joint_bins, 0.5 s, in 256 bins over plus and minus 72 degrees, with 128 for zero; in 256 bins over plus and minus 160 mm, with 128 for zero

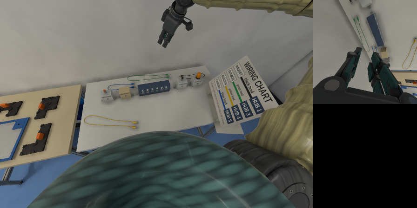R joints 127 57 67 121 -87 -68 16, 693 -204 481, 43 16 -89, -70 69 -21, 28. Torso joints 822. Base. Head -14 57. Camera 118 -20 797, 53 -13 -84, -24 -97 0

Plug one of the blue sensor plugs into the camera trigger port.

116 111 124 123 114 139 122 64 128 128 128 128 128 128
